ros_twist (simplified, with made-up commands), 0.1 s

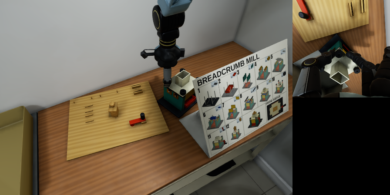R 701 9 146, 5 -2 -100, 87 -50 5, 32, tips 0 -30 176, 30 124 157, 0 25 178, -30 122 159. Base. Camera 220 311 653, 62 -25 -74, -45 -89 -8

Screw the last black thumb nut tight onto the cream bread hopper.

twist: {linear: {x: 0.045, y: 0.030, z: 0.002}, angular: {x: 0.00, y: 0.00, z: 0.00}}
gripper: {position: 0.029}
thumb: {thumb_x: 0.000, thumb_y: 0.000, thumb_z: 0.000}
index: {index_x: 0.000, index_y: 0.000, index_z: 0.000}
middle: {middle_x: 0.000, middle_y: 0.000, middle_z: 0.000}
ring: {ring_x: 0.000, ring_y: 0.000, ring_z: 0.000}
cmd_vel: {linear: {x: 0.000, y: 0.000}, angular: {z: 0.00}}
